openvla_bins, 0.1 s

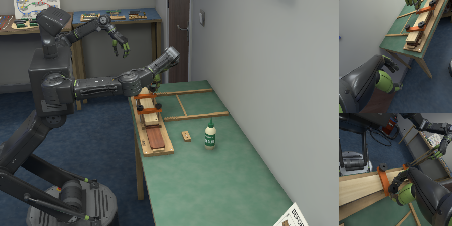R -82 -127 1876, 0 87 49, -80 -29 52, 23, tips 15 29 124, 23 68 125, 6 66 125, -10 43 56, -22 42 51. L -293 -352 2213, 0 87 49, -92 -20 35, 37, tips 15 -21 124, 23 -73 125, 6 -73 125, -10 -40 66, -22 -39 60. Base. Camera 916, 0 -87 -48

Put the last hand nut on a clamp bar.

128 129 128 126 128 127 23 128 128 128 128 128 128 128 128 128 128 128 128 128 128 128 128 128 128 128 128 128 98 128 128 128 128 128 128 128 128 128 128 128 128 128 128 128 128 128 128
